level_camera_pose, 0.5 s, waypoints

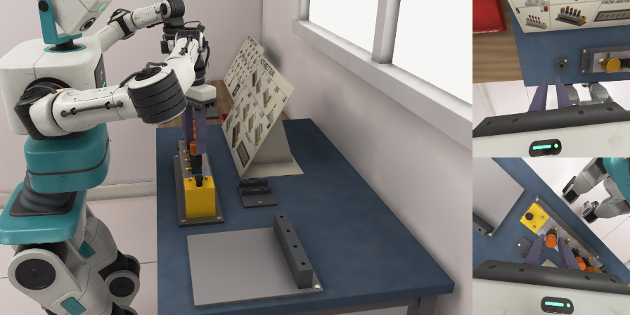R -108 476 1081, 0 100 0, -68 0 73, 36. L -197 447 1488, 0 100 0, 24 0 -97, 21. Base. Camera 627, 0 43 90, 100 1 0
R473619520500600500432500573036 L451612622500600500524500403021 B500500500

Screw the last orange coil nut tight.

R473619520500600500431500572000
